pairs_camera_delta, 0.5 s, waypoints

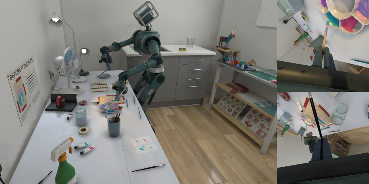R -262 -213 1598, 29 88 -38, 47 21 86, 3. L -150 46 1276, -14 79 -59, 77 47 44, 7. Base. Camera 685, 3 -91 -42

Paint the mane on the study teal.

R: position x=+0 y=-1 z=+0 rotation rx=+0.5 ry=-0.3 rz=+0.1 grip=-3 | L: position x=-1 y=+24 z=+12 rotation rx=+0.1 ry=+0.1 rz=+0.2 grip=-7 | base forward=+0 left=-1 turn_left=+0.0
